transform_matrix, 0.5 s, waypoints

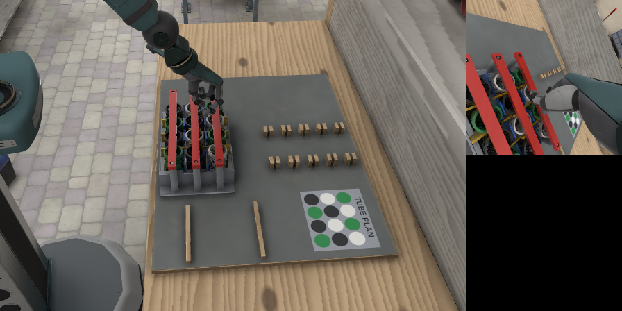R 529 -65 163, -13 -22 -97, 97 18 -17, 0, tips 46 56 113, 21 42 64, 5 48 120. Base. Camera 373 -868 843, 20 67 -71, 96 -26 2
matrix: -0.209 0.970 -0.128 0.529 0.959 0.178 -0.219 -0.065 -0.189 -0.168 -0.967 0.163; gripper: 0.000; thumb: 0.046 0.056 0.113; index: 0.021 0.042 0.064; middle: 0.005 0.048 0.120
base: 0.000 0.000 0.000

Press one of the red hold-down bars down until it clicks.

matrix: 0.092 0.995 -0.032 0.553 0.995 -0.093 -0.046 -0.067 -0.049 -0.028 -0.998 0.162; thumb: 0.046 0.056 0.114; index: 0.021 0.041 0.064; middle: 0.005 0.047 0.120
